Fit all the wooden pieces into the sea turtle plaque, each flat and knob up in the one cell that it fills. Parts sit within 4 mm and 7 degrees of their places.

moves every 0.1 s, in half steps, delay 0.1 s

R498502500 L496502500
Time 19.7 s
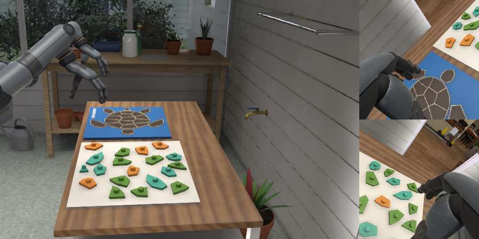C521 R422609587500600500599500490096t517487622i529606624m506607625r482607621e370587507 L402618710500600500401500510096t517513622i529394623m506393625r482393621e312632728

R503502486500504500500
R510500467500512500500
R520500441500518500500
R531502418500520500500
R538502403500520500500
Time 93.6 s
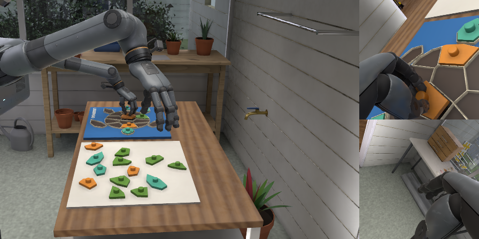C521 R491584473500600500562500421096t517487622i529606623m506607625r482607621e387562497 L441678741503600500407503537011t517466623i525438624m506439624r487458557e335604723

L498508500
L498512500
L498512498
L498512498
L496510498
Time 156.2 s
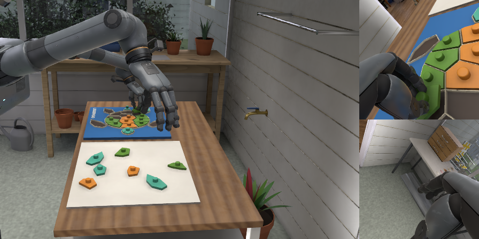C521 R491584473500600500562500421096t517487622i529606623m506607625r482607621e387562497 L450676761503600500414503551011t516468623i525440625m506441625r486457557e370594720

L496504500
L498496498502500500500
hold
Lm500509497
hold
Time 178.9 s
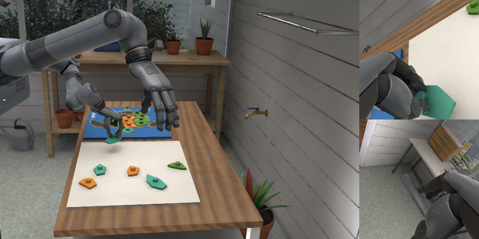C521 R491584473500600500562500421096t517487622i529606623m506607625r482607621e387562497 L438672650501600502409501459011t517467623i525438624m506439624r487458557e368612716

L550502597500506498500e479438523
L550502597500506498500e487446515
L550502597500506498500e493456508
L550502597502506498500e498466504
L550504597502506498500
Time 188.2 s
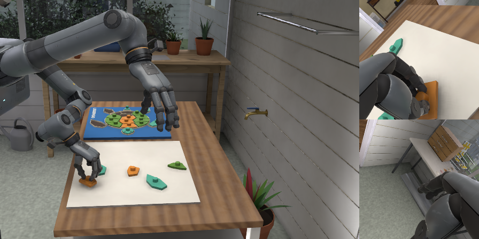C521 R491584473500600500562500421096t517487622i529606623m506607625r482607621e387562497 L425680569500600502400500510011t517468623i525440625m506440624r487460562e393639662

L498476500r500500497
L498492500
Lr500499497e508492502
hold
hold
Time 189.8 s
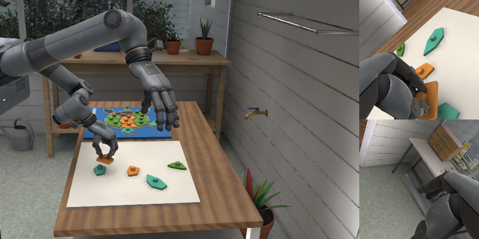C521 R491584473500600500562500421096t517487622i529606623m506607625r482607621e387562497 L438672600500600501401500490011t517468623i525440625m506440624r487458557e389632685

L532502602502484498500e474474566
L530502602502484500500e470470562
L526502603500484500500e468468558
L524502603500484498500e467466556
L520502603502484498500e467464552
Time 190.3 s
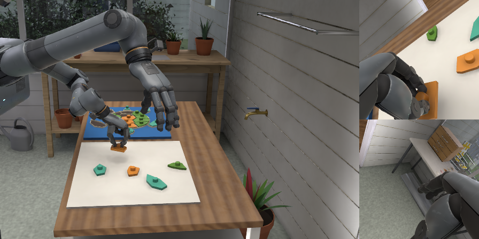C521 R491584473500600500562500421096t517487622i529606623m506607625r482607621e387562497 L447672628501600501403501475011t517468623i525440625m506440624r487458557e379624703

L519502605502484500500e467462546
L517504605502482500500e465460544
L513502605502482498500
L511502608500484498500
L507502608500484500500
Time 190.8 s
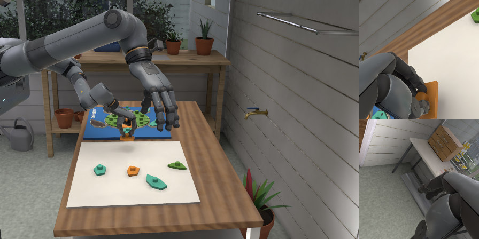C521 R491584473500600500562500421096t517487622i529606623m506607625r482607621e387562497 L451672657502600501408502460011t517468623i525440625m506440624r487458557e367611716

L503502608502484500500e470450528
L501502606502484500500e473448524
L499502606500484500500e477448517
L495502607500482498500e479448513
L493502609502482498500
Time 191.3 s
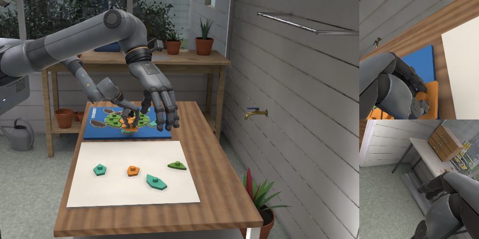C521 R491584473500600500562500421096t517487622i529606623m506607625r482607621e387562497 L451672687502600502416502446011t517468623i525440625m506440624r487458557e357594724

L489502609502484500500t501483494i499510496r500499500
L485502607500484500500
L481502607500484500500
L479500608502484500500
L474500606502484498500
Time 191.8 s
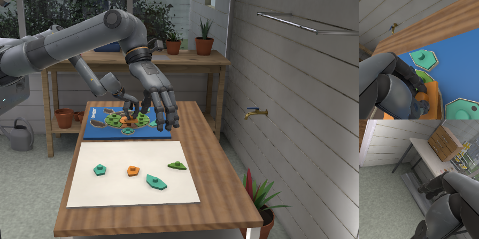C521 R491584473500600500562500421096t517487622i529606623m506607625r482607621e387562497 L447672716501600502425503434011t517468623i525440624m506440624r486457557e352576724

L470500606502482498500
L468502606502482500500
L464502604500484500500
L466504592500486500500
L469508576502490500500
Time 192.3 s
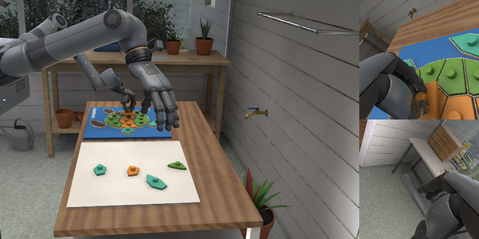C521 R491584473500600500562500421096t517487622i529606623m506607625r482607621e387562497 L440672744501600503436503424011t517468623i525440624m506440624r486457557e353565721

L473516554502492498500
L482526533
L489524515
L492512504
hold
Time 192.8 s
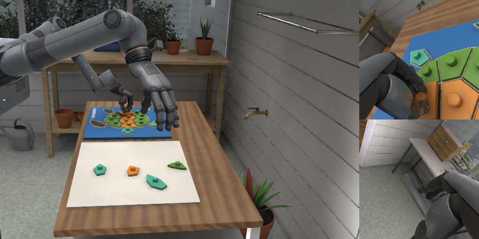C521 R491584473500600500562500421096t517487622i529606623m506607625r482607621e387562497 L437677753502600503438504421011t517468623i525440624m506440624r486457557e351569723

hold
hold
hold
L496502500500498500500
L496506498
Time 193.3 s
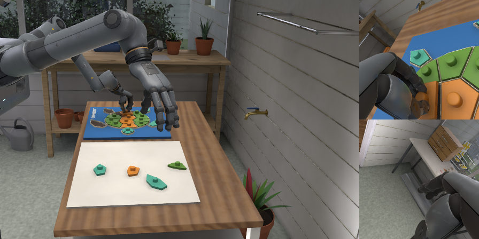C521 R491584473500600500562500421096t517487622i529606623m506607625r482607621e387562497 L437677753502600503438504421011t517468623i525440624m506440624r486457557e351569723

L494510498
L494510498
L496510500
L496510500
hold
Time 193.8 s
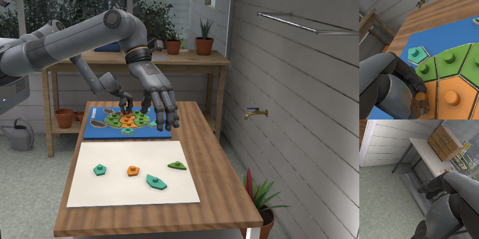C521 R491584473500600500562500421096t517487622i529606623m506607625r482607621e387562497 L437680753502600503439504421011t517468623i525440624m506440624r486457557e350574724

hold
Lt502487497i499507498m500506498
L496500498t501496499i500503499m500502499
Lt500501500i500499500m500499500
Lt500501500i500499500
Lt500502500i500498500m500498500
L494498500t500502500i500498500m500498500
L494486500t500506500i501493500m500493500r500501501
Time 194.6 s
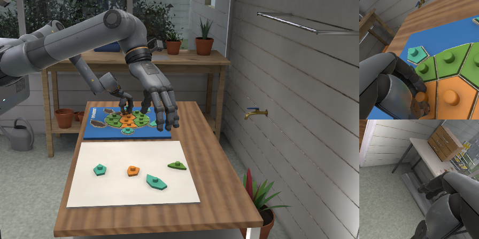C521 R491584473500600500562500421096t517487622i529606623m506607625r482607621e387562497 L437680752502600503439503421017t517471623i525437625m506437625r486457557e350574724

L496472498t500512500i501489500m500488500r500501505
L497462486t500508501m500490500r500502506
L496460472m500495500r500502506
L501464452i500498500r500501505
L506472432
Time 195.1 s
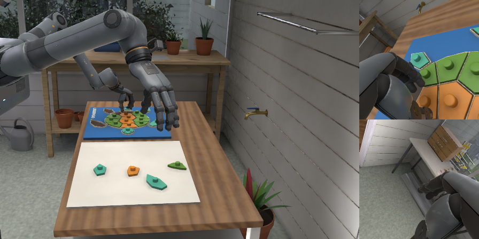C521 R491584473500600500562500421096t517487622i529606623m506607625r482607621e387562497 L437671746502600503439504421037t516480624i526427625m506426625r487460564e354562720

L511484413r500500502
L512494403498502500500
L510498399
L510496399500502500500
L512496401e497602522
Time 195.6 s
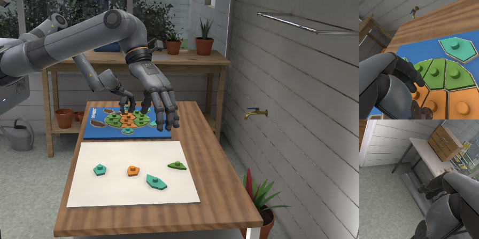C521 R491584473500600500562500421096t517487622i529606623m506607625r482607621e387562497 L442670720502600503438503421038t516480624i526426625m506426625r487460566e353570722

L514498401500502500500
L514498399
L514498399
L514500399
L512500399498502500500
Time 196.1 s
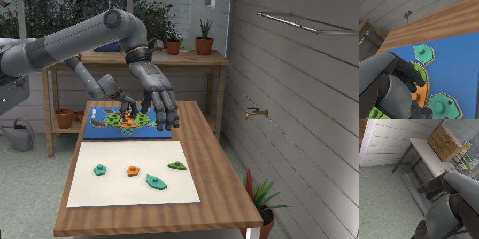C521 R491584473500600500562500421096t517487622i529606623m506607625r482607621e387562497 L446670695501600503438503422038t516480624i526426625m506426625r487460566e355591724

L512500401e556584466
L514500401e565578456
L514500401e569572448
L512500399500502500500
L514500399
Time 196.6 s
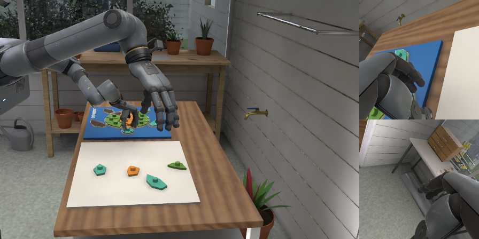C521 R491584473500600500562500421096t517487622i529606623m506607625r482607621e387562497 L451670665501600502437502423038t516480624i526426625m506426625r487460566e372615712

L514500401
L514500401
L512500399498502500500e563532422
L512500399e561522420
L514500401e557518414
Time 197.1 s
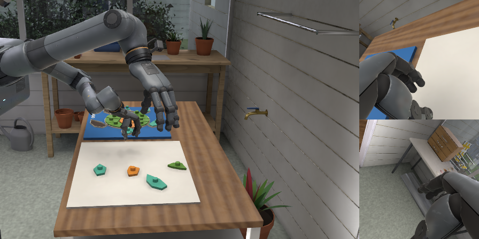C521 R491584473500600500562500421096t517487622i529606623m506607625r482607621e387562496 L456669640500600502436502423038t516480624i526426625m506426625r487460566e385625697

L514502401e553516411
L514504399498502500500e546510409
L512518399e540508405
L512532401
L511534413500502500500
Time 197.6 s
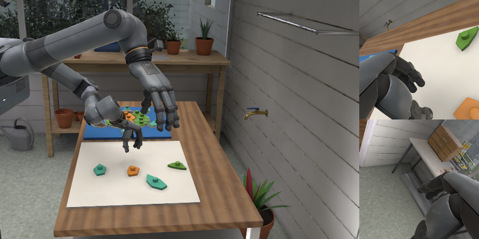C521 R491584473500600500562500421096t517487622i529606623m506607625r482607621e387562496 L461673610500600501435501424038t516480624i526426625m506426625r487460566e399630669

L508528427
L505526448498500500500
L504520466
L499512484
L498504496
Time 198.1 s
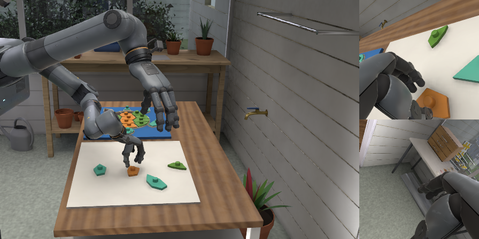C521 R491584473500600500562500421096t517487622i529606623m506607625r482607621e387562496 L463679596499600501435501424038t516480624i526426625m506426625r487460566e401631656

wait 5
L498502502
hold
hold
hold
L498514500t500493500i499506500m500506500
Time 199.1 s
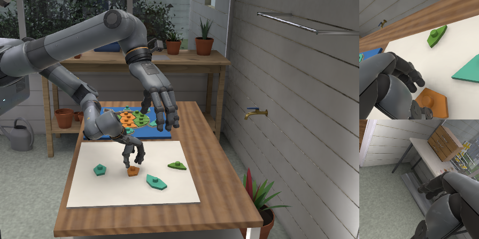C521 R491584473500600500562500421096t517487622i529606623m506607625r482607621e387562497 L463679597500600501435500424038t516480624i526426625m506426625r487460566e401631657

L498528500t500487500i499511500m500512500
L496526500t500487500i499512500m500512500
L496516502t500496500i500504500m500503500
Lt501493498i500504499m500504499r500500499
Lt502487496i499507498m500506497r500500497
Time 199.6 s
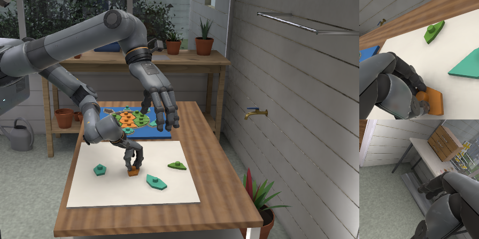C521 R491584473500600500562500421096t517487622i529606623m506607625r482607621e387562497 L463684597500600501435500424015t516469624i525437625m506437625r487460566e400632656

Lt502481493i499510497m500510496
Li499510497r500500497
L498492500t502482494i499511497r500500497e510488495
L498480500r500500497
L500466502r500500497
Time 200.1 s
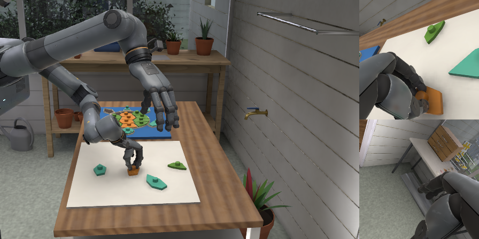C521 R491584473500600500562500421096t517487622i529606623m506607625r482607621e387562497 L463682597500600501435501424011t516466623i525438625m506439624r487460561e401631657

L498462500
L496474500r500499497
hold
hold
Lr500499499
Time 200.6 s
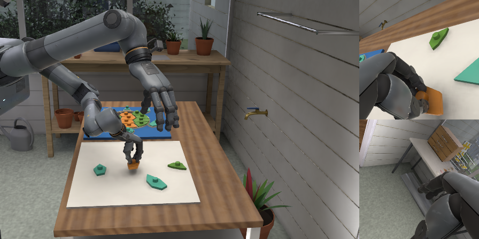C521 R491584473500600500562500421096t517487622i529606623m506607625r482607621e387562497 L463677597500600501435500424011t516466623i525438625m506439624r487459557e402630657

hold
L498500498e487518481
L500500500e466540468
Le457548461
L498500502e457542457
Le457536453
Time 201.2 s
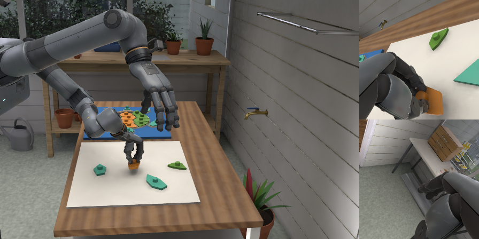C521 R491584473500600500562500421096t517487622i529606623m506607625r482607621e387562497 L464677597499600501435500424011t516466623i525438625m506439624r487458557e393640650

L498500502500498498500e457530451
L497498508500500498500e464522464
L493486524500510498500e484512505
L491478545502518498500e495508546
L486478573502522500500
